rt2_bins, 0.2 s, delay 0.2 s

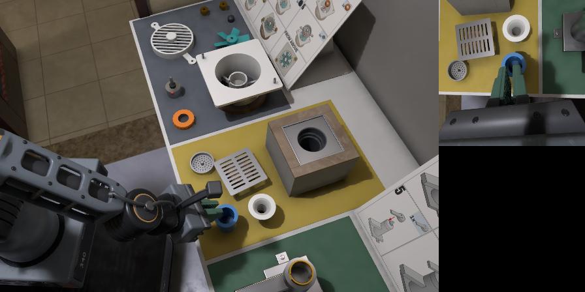R 483 23 120, 59 32 -74, 49 -87 1, 8. Camera 548 -225 816, -7 50 -87, 100 5 -5

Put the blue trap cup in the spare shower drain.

0 140 134 118 128 128 128 231
